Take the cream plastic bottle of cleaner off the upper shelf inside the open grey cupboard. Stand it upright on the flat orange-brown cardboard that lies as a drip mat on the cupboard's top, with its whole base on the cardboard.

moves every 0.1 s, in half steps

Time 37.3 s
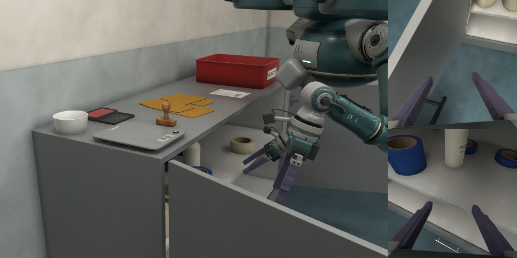C519 R550655607420559509511501599080e623572621 L550605452470595497516508598080e618570464

R403464508503502530500
R403466508503502530500
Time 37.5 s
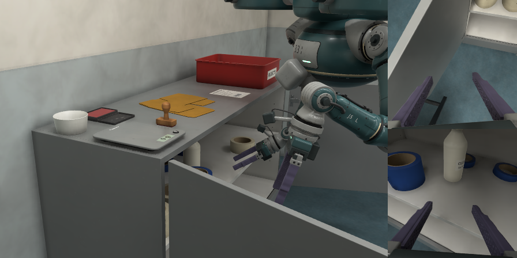C519 R540651608414551510512501599080e618574621 L550605452470595497516508598080e618570464

R403466508505502528500
R403466508506502527500
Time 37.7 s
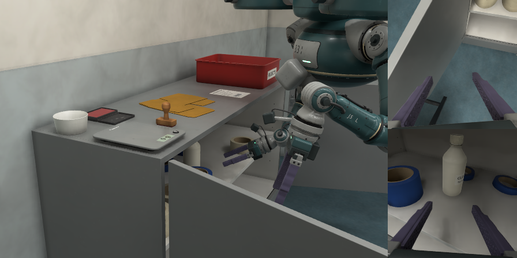C519 R533648608411544510512501599080e613577620 L550605452470595497516508598080e618570464

R409468508505502526500
R421472505503500521500
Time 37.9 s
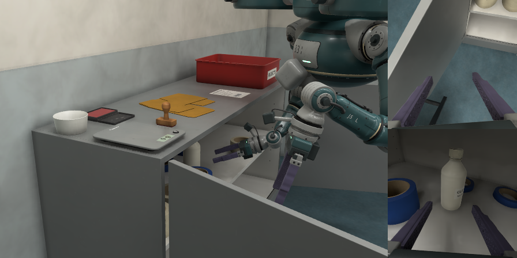C519 R521644609406533512513500599080e607579619 L550605452470595497516508598080e618570464

R440478503501500516500
R466486502501500510500
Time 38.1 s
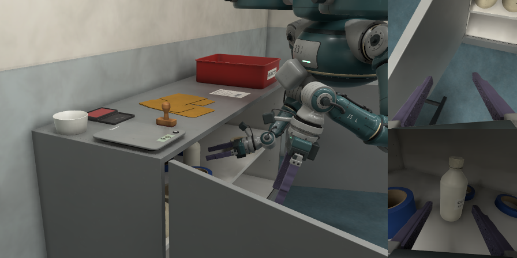C519 R515642609405528512513500599080e603580618 L550605452470595497516508598080e618570464

hold
hold
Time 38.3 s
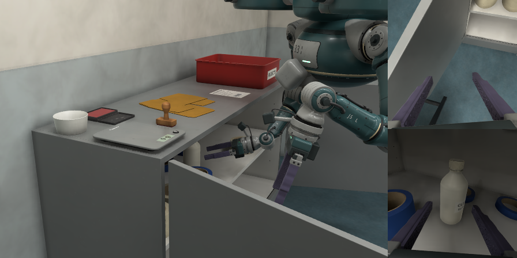C519 R515642609405528512512500599080e601581618 L550605452470595497516508598080e618570464

hold
hold
R477504505
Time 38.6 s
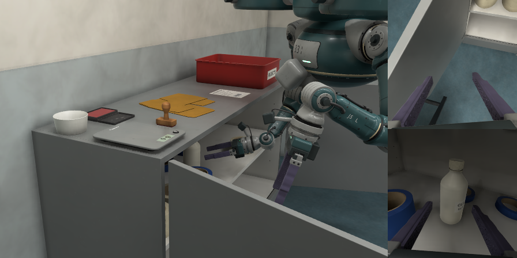C519 R515642609405528512512500599080e601581618 L550605452470596497516508598080e618570464

R453508508
R432510511
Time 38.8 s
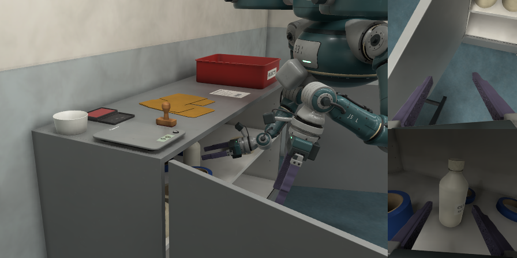C519 R510643610405527512512500599080e597581617 L550605452470596497516508598080e618570464

R427510510500500497500
R435510509
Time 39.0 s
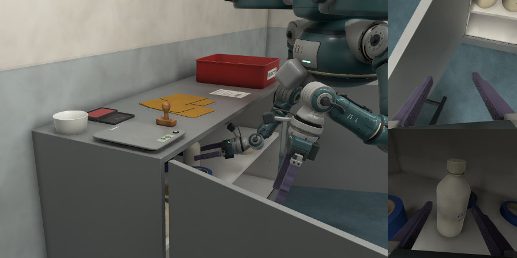C519 R503644611405528512512500599080e591582616 L550605452470595497516508598080e618570464

R445510508
R460508504
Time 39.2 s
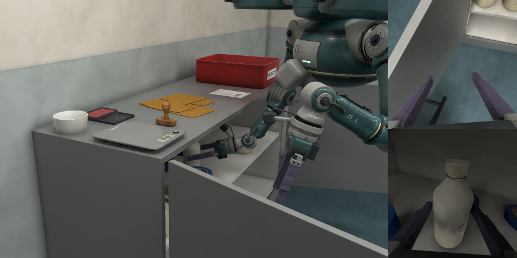C519 R497644612405528512512500599080e585582613 L550605452470595497516508598080e618570464

R473504503
hold
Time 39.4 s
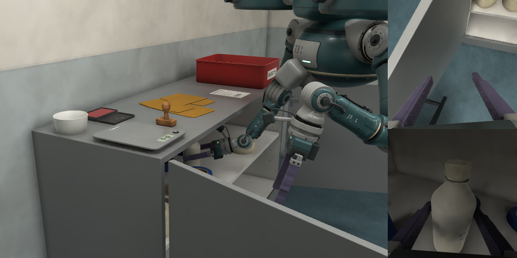C519 R494645612405528512512500599080e581581612 L550605452470595497516508598080e618570464

R497502500
R500502500
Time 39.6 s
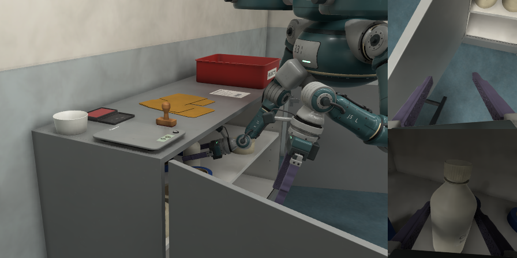C519 R494645612405528512512500599080e581581612 L550605452470595497516508598080e618570464

R500500500500500500493
R500500500
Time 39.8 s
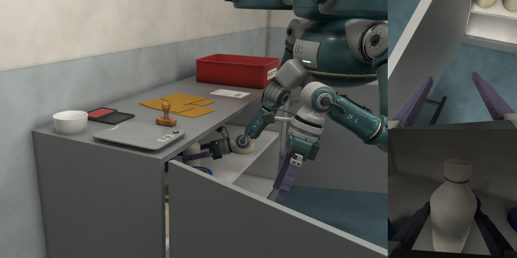C519 R493645612405528512512500599080e580581611 L550605452470596497516508598080e618570464

hold
hold
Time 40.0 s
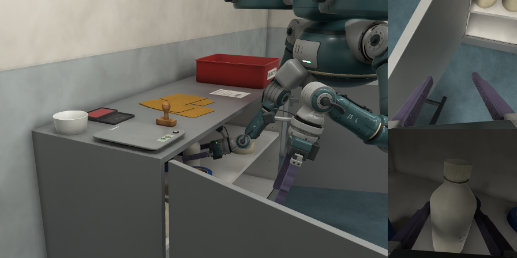C519 R494645613405528512512500599075e580581611 L550605452470596497516508598080e618570464

R499500499500500500493
hold
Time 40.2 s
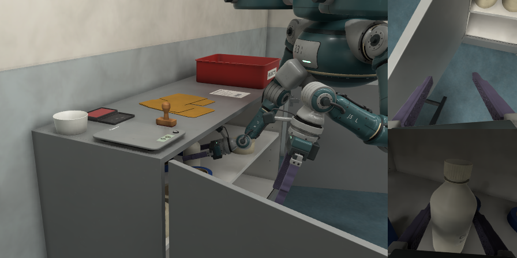C519 R494645612405528512512500599068e580581611 L550605452470596497516508598080e618570464

R500500500500500500493
hold
